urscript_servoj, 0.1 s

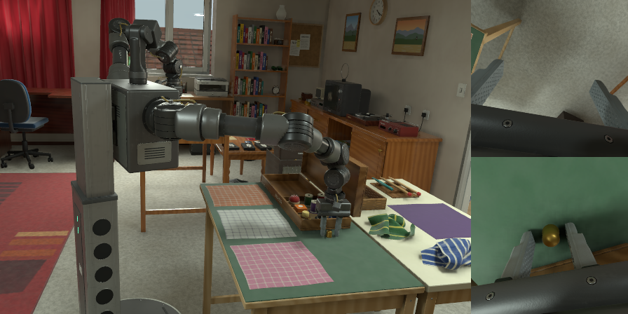R joints 92 42 -123 65 -62 15 52, 584 -473 16, 0 1 -100, -90 43 1, 40. L joints -8 134 15 130 -61 34 149, 356 423 317, 0 0 -100, 0 100 0, 110. Torso joints 698. Base. Camera -403 -1409 642, 51 82 -27, 86 -51 5
servoj([1.6112, 0.7360, -2.1485, 1.1356, -1.0762, 0.2569, 0.9029]) # right
rq_move(162) # right
servoj([-0.1384, 2.3390, 0.2657, 2.2711, -1.0630, 0.5957, 2.5927]) # left
rq_move(0) # left
set_torso([0.698])
set_base([0.000, 0.000, 0.0000])

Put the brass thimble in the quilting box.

servoj([1.6133, 0.7392, -2.1470, 1.1437, -1.0782, 0.2537, 0.9061]) # right
rq_move(169) # right
set_base([0.000, 0.000, -0.0002])
